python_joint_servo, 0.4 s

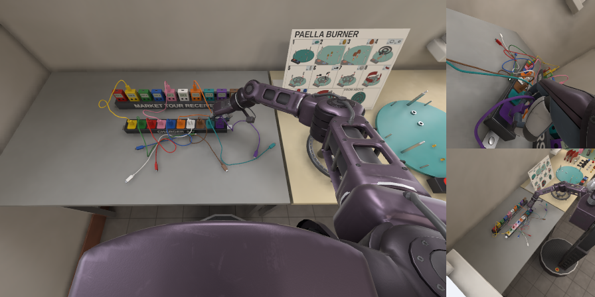R joints 66 21 -95 59 124 -40 -80, 541 14 845, 11 14 -98, -1 99 14, 6, tips 14 25 91, 15 50 93, 6 38 53, -8 36 47, -18 35 43. Torso joints 733. Base. Head 0 63. Camera 114 -2 1434, 45 0 -89, 0 -100 0
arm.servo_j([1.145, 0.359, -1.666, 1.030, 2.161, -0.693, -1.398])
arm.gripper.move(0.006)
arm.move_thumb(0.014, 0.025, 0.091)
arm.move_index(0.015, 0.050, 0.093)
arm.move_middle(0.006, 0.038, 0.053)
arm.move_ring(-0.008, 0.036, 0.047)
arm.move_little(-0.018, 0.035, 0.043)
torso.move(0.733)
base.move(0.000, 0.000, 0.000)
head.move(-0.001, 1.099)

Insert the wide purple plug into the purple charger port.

arm.servo_j([1.134, 0.319, -1.629, 0.941, 2.177, -0.778, -1.486])
arm.gripper.move(0.000)
arm.move_thumb(0.017, 0.046, 0.079)
arm.move_index(0.020, 0.029, 0.078)
head.move(0.002, 1.098)
